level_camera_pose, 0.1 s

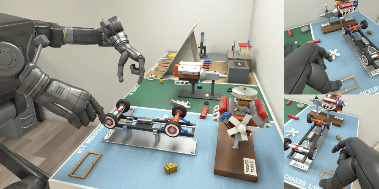R -146 278 532, 13 88 46, 96 0 -28, 50, tips 15 3 124, 16 92 126, 6 43 74, -10 40 66, -22 39 60. L -47 270 808, -14 88 -46, -96 0 29, 34, tips 15 -13 124, 15 -81 126, 6 -44 74, -10 -40 66, -22 -39 60. Base. Camera 1181, -1 38 93, 100 2 0
R464569383513588546596500472050t500500500i500500500m500500500r500500500l500500500 L488568452486588454404500529034t500500500i500500500m500500500r500500500l500500500 B500500500

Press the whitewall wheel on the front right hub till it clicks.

R455562381513588546596500472058t500495500i500504500 L488567452m500501499r500499500l500500499
